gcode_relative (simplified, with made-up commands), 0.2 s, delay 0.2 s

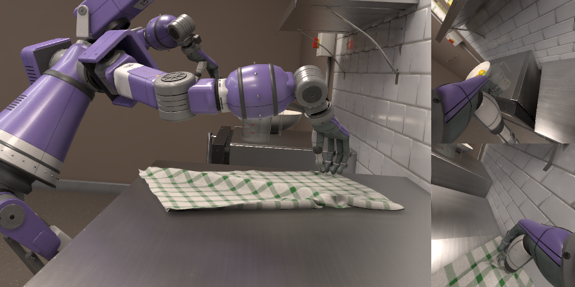R 340 -705 929, 3 1 -100, 100 3 3, 10, tips 16 38 121, 21 61 124, 4 64 124, -12 66 122. L 475 -96 1074, 0 0 -100, -100 0 0, 96, tips 15 12 123, 21 -106 124, 4 -106 125, -13 -107 122. Camera -613 -1390 1144, 66 74 -15, 75 -66 6

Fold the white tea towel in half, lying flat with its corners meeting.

T1 G91 G1 X0.2 Y0.1 Z-1.4 A0.0 B0.0 C0.0 S22.7
T1 M100 (ring) 1.0 -0.1 0.1
T2 G91 G1 X0.0 Y-0.1 Z0.0
